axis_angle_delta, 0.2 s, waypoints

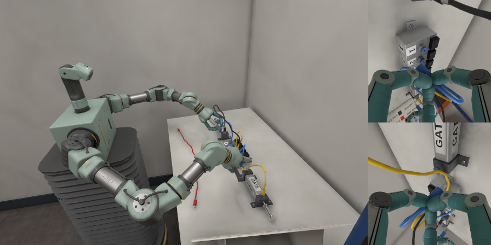R 700 -243 130, 63 41 -66, -74 57 -35, 2, tips 0 -10 133, 4 3 128, -9 8 134. L 692 40 132, 63 -41 -66, 74 57 35, 2, tips 0 11 133, 5 -3 128, -9 -7 134. Base. Camera 419 -860 718, 7 87 -49, 99 -13 -9

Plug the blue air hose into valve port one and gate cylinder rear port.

right position: 2.6 0.6 -1.2; rotation: 0.75 -0.53 -0.40 7.4; gripper: 0.0; thumb: 0.0 0.7 -0.5; index: -0.3 -0.2 -0.1; middle: 1.0 -0.7 -0.8
left position: 3.0 -1.9 -1.1; rotation: -0.74 -0.54 0.41 7.4; gripper: 0.0; thumb: 0.0 -0.9 -0.6; index: -0.5 0.2 -0.2; middle: 1.2 0.9 -1.0
base: 0.0 0.0 0.0
